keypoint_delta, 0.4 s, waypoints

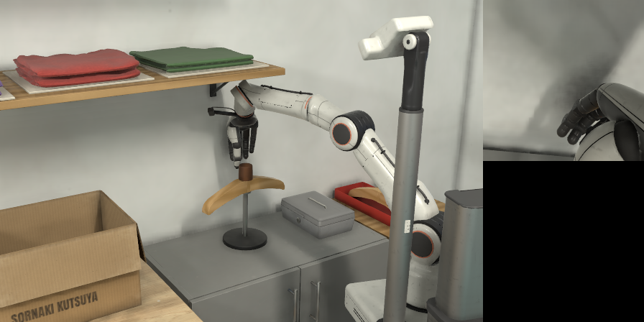R -23 695 2068, 0 100 -1, -11 1 99, 61, tips 23 25 177, 30 108 178, 5 108 178, -18 109 173, -39 112 155. Base. Camera 983, 0 32 95, 100 1 0

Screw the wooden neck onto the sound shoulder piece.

R519501510501501496499500505t493496500i500500500m500500500r500499500l500500500 B500500500
